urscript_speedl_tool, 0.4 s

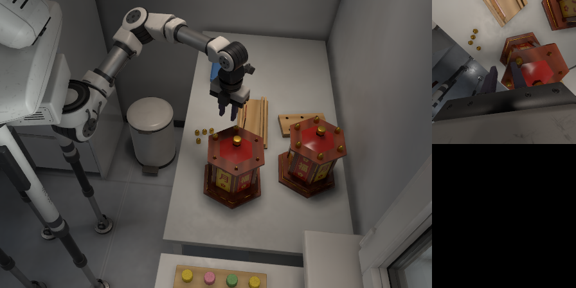R 67 869 820, 0 100 -1, 86 0 -51, 30. Base. Camera 1102, 3 78 63, 100 -3 0

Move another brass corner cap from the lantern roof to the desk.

speedl(in_tool([-0.012, 0.073, 0.015, 0.01, -0.01, -0.17]), a=5)
rq_move(186)
set_base([0.000, 0.000, 0.000])
